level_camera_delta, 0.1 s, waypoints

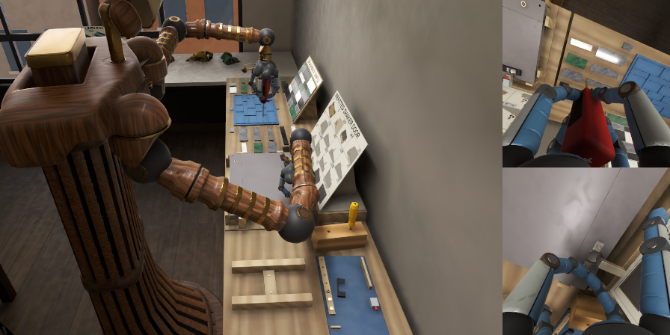R 176 1011 1230, 0 100 0, 97 0 -26, 2, tips 0 -11 163, 136 0 166, 0 11 163, -136 0 166. L 59 816 1816, -2 100 0, -92 -2 38, 35, tips 0 29 176, 27 -2 177, -1 -26 176, -27 0 176. Base. Camera 1097, 0 57 82, 100 1 0

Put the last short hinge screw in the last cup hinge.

R500502500500500501498t500502500i506500495m500498499r494500495 L500499500500500500485t499480488i470496481m499535475r534495478 B500500500
